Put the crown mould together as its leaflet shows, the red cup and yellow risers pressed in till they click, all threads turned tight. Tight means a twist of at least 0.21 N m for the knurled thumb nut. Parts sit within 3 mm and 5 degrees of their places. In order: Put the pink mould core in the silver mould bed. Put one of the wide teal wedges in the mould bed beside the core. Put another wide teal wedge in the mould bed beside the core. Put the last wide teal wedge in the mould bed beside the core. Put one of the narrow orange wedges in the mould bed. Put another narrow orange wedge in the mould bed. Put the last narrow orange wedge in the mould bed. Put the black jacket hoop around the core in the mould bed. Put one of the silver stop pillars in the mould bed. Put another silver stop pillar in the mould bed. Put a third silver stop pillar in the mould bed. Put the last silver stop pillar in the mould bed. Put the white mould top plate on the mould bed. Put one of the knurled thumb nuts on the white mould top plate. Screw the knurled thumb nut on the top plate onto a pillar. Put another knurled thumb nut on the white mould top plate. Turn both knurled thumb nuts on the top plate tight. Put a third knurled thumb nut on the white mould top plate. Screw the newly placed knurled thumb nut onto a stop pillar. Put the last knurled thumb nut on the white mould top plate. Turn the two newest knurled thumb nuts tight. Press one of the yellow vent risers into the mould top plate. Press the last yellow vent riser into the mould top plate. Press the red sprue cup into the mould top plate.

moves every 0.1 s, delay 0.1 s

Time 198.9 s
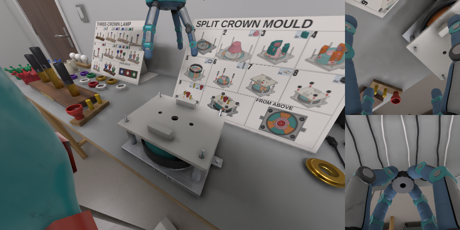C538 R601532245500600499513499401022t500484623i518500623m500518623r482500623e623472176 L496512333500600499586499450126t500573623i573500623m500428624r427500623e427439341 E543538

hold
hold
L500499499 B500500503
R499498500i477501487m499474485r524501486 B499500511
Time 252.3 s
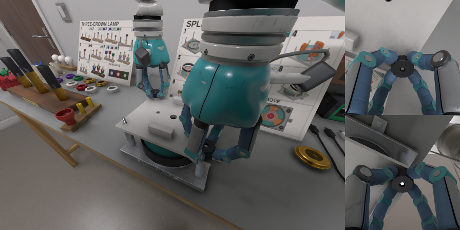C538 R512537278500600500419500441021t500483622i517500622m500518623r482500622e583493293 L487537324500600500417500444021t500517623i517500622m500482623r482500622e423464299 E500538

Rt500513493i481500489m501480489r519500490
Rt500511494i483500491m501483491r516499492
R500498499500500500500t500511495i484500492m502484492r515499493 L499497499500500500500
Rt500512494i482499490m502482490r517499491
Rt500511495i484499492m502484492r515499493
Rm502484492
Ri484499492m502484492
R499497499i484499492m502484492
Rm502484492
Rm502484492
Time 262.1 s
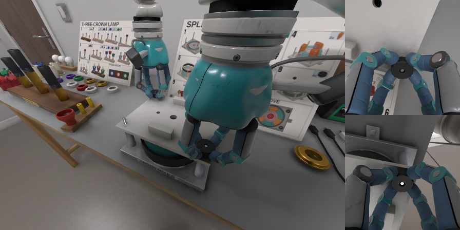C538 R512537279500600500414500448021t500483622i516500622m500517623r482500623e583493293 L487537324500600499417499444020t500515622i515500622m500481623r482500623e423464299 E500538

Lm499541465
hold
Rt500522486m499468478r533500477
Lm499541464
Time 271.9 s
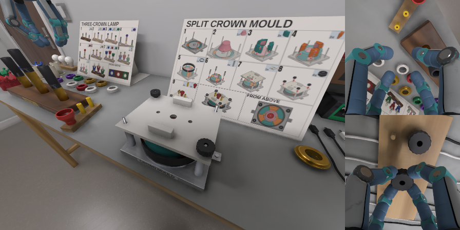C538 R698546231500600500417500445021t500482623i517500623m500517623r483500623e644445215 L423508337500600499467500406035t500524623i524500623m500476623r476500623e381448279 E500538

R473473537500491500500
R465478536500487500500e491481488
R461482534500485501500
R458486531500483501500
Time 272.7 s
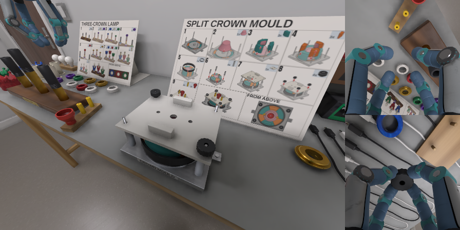C538 R663532259500600500452499412021t500482623i517500623m500517623r483500623e638432209 L423508337500600499467500406035t500524623i524500623m500476623r476500623e381448279 E500538

R452494524500480501500
R451495523500480501500
R451495523500480501500e506509506
R450496522500480501500e508513509
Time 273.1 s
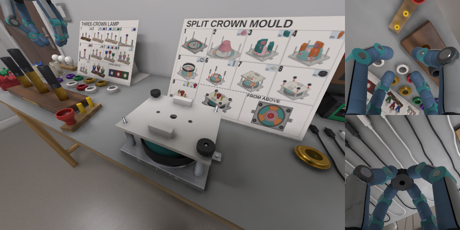C538 R641530270499600499481499402021t500482623i517500623m500517623r483500623e639434211 L423508337501600499467500406035t500524623i524500623m500476623r476500623e381448279 E500538

R450497521500480500500e510517514
R450497520500481500500
R450497520501481501500
R449498519500480501500
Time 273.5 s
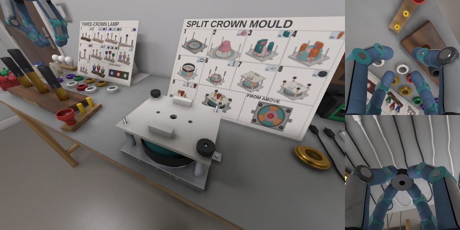C538 R619529279499600499512499401021t500482623i517500623m500517623r483500623e643442219 L423508337501600499467500406035t500524623i524500623m500476623r476500623e381448279 E500538

R449498519500480501500
R449498519500480501500
R448498518500480500500
R447498517501480500500
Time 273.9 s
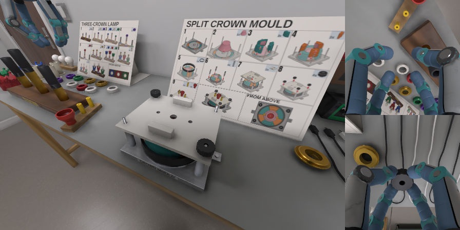C538 R596529287499600499542499409021t500482623i517500623m500517623r483500623e645458237 L423508337501600499467500406035t500524623i524500623m500476623r476500623e381448279 E500538

R448499516501480501500
R448499515500480501500
R448499515500480500500e474525553
R447499514500480500500
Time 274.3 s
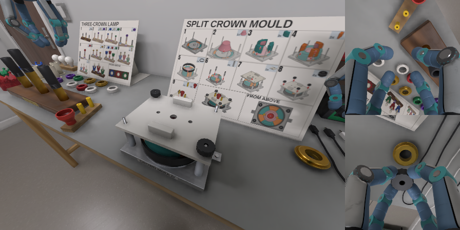C538 R573529294499600499567500426021t500482623i517500623m500517623r483500623e637471260 L423508337500600499467500406035t500524623i524500623m500476623r476500623e381448279 E500538

R446499513500480500500
R447499512500480500500
R447499512501480501500
R447499511501480501500
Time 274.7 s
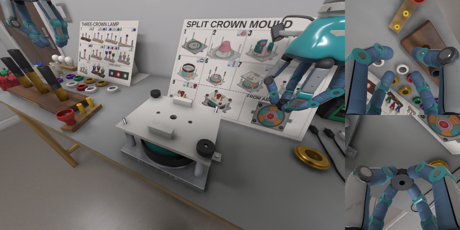C538 R549529300500600499587500450021t500482623i517500623m500517623r483500623e619479280 L423508337500600499467500406035t500524623i524500623m500476623r476500623e381448279 E500538

R447500510500480500500
R446500509500480500500
R446499508500481501500
R446499507501481501500
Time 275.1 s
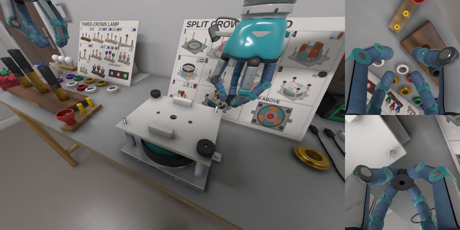C538 R525529305500600498598500479021t500482623i517500623m500517623r483500623e597481293 L423508337500600499467500406035t500524623i524500623m500476623r476500623e381448278 E500538

R446500505501480501500
R446500503501481500500
R445500501500484500500
R445500497500486501500
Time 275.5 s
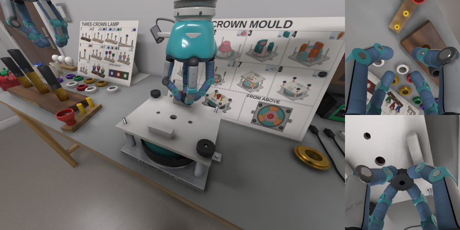C538 R501530306500600499600500507021t500482623i517500623m500517623r483500623e573480298 L423508337500600499467500406035t500524623i524500623m500476623r476500623e381448279 E500538

R447501492501489501500
R450502486501492501500
R456502480500495500500
R469502479500497500500
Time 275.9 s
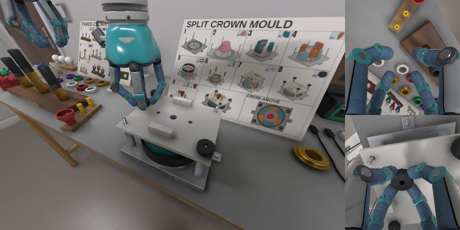C538 R479531301500600499598500520021t500482623i517500623m500517623r483500623e552479296 L423508337500600499467500406035t500524623i524500623m500476623r476500623e381448279 E500538

R483502481
R494500488
hold
hold
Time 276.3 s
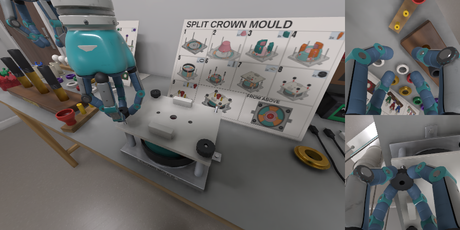C538 R474532296500600499598500521021t500482623i517500623m500517623r483500623e547480295 L423508337501600499467500406035t500524623i524500623m500476623r476500623e381448279 E500538

R500499500
hold
R499498500
hold
R500500499
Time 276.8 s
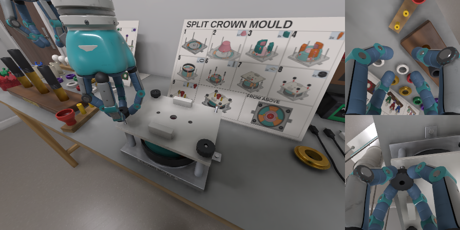C538 R474532296500600499598500521021t500482623i517500623m500517623r483500623e547480295 L423508337501600499467500406035t500524623i524500623m500476623r476500623e381448279 E500538

R500502499
R500503499
R500503499
R500502499
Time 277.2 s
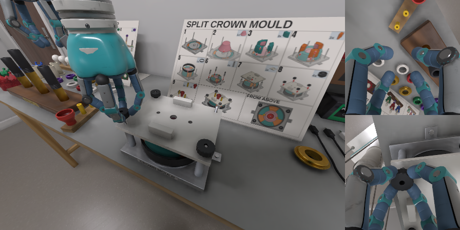C538 R474533296500600499598500521021t500482623i517500623m500517623r483500623e547481295 L423508337501600499467500406035t500524623i524500623m500476623r476500623e381448279 E500538

hold
hold
Rt500516492i477501487m500476485r524501485
hold
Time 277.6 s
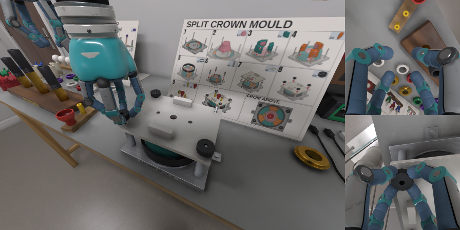C538 R474534296500600499598500521021t500482623i517500623m500517623r483500623e547481295 L423508337501600499467500406035t500524623i524500623m500476623r476500623e381448279 E500538

hold
hold
R501498498
hold
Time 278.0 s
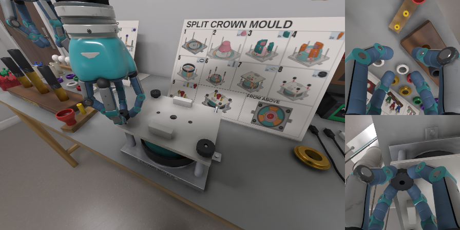C538 R474534296500600499598500521021t500482623i517500623m500517623r483500623e547481295 L423508337501600499467500406035t500524623i524500623m500476623r476500623e381448279 E500538

hold
hold
R500501499
R500502499
R500503499
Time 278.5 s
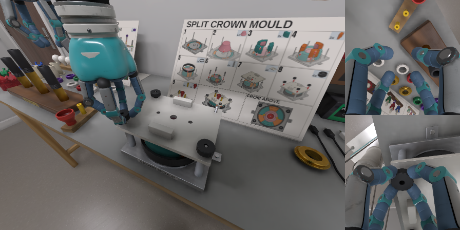C538 R474534296500600499598500521021t500482623i517500623m500517623r483500623e547481295 L423508337501600499467500406035t500524623i524500623m500476623r476500623e381448279 E500538

R500502499500503500500
R500501498500522500500
R500500498500542500500
R500499498500551500500
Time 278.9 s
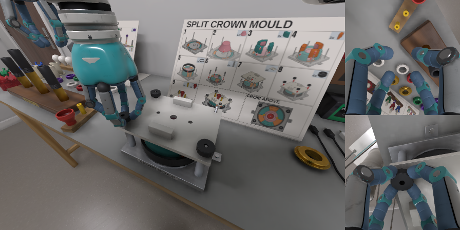C538 R474535296500600499600500498021t500482623i517500623m500517623r483500623e547482294 L423508337501600499467500406035t500524623i524500623m500476623r476500623e381448279 E500538

R500499498500553500500e499510498
R500500498500553499500
R500499499500553499500 L500498499
R500499499500553500500
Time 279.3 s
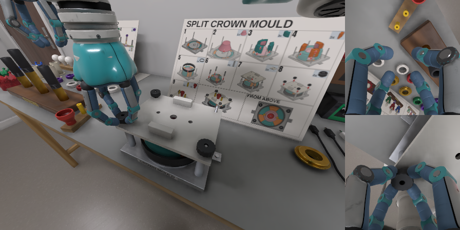C538 R474535296500600499569499427021t500482623i517500623m500517623r483500623e547486293 L423508337501600499467499406035t500524623i524500623m500476623r476500623e381448278 E500538

R500499499500553500500
R500499499500552500500
R500499499500549500500e499510497
R500499499500531500500
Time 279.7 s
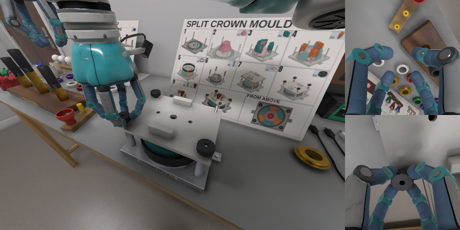C538 R474535296500600499497499400021t500482623i517500623m500517623r483500623e547489293 L423508337501600499467500406035t500524623i524500623m500476623r476500623e381448279 E500538

hold
hold
hold
Rt500508496i488500494m500487494r513500494 L507500493500494500500
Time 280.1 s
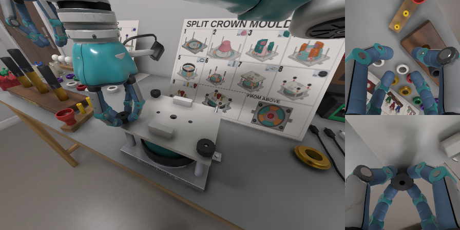C538 R474535296500600499478499402021t500482623i517500623m500517623r483500623e547490292 L423508337501600499467500406035t500524623i524500623m500476623r476500623e381448279 E500538

Rt500501500i499500500m500499500r501500500 L515501487500487500500
Rt500498500i501500500m500501500r499500500 L519502485500476500500
R500498499t500497500i502500500m500502500r498500500 L519503485499466500500
R500493499t500497499i503500499m500503499r497500499 L517503485499460500500
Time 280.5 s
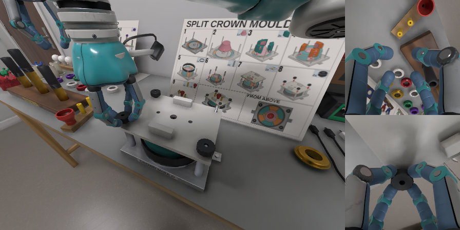C538 R474535296500600499479499402025t500480623i519500623m500519623r481500623e547490292 L429509332500600499494499400035t500524623i524500623m500476623r476500623e381447279 E500538

R501486501t500497500i504500500m500504500r497500500 L515503487500458500500e504493501
R505482507i503500500m500503500r497500500e504486505 L514503488500458500500
R511481513t500498500i503500500m500503500e510480508 L515503488500458500500
R522478518i502500500m500502500r498500500 L515503488500457500500
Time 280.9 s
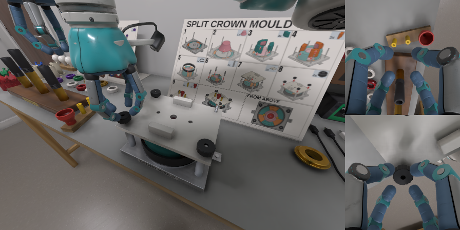C538 R476530298500600499479499402031t500477623i522500623m500522623r478500623e549484295 L436511326501600499554499416035t500524623i524500623m500476623r476500623e383444279 E500538

R534476518500499499500t500499500m500502500e532479511 L514504488499458500500
R545479514e544480510 L514503488500458500500
R550484509500498500500e550489506 L514503488500457500500
R552489503500497500500e550495502 L514503488500458500500
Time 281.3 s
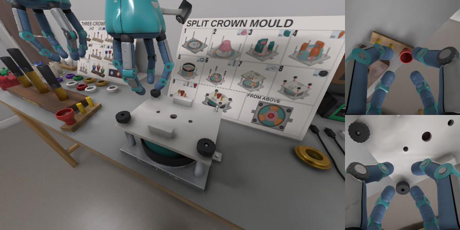C538 R492521305500600499480499402034t500476623i524500623m500524623r476500623e567477298 L442513321501600499594499465035t500524623i524500623m500476623r476500623e386442280 E500538

R553492499500497500500e553492498 L514504488500458500500
R553494497500497500500e555487494 L514504488500457500500
R553496495500496499500 L514504488500458499500
R553498492499496499500 L514504488500458500500
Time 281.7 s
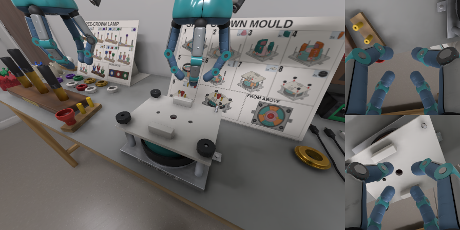C538 R515518305499600500485499401035t500476623i524500623m500524623r476500623e590473296 L448516317501600500596499528035t500524623i524500623m500476623r476500623e389441282 E500538

R553499491499496500500 L514503488499458500500e512494505
R553499490500496500500 L514504488499457500500e511493504
R553500489500496500500 L514504488500457500500e511494504
R552501489500497499500 L514504488500458500500e511495505
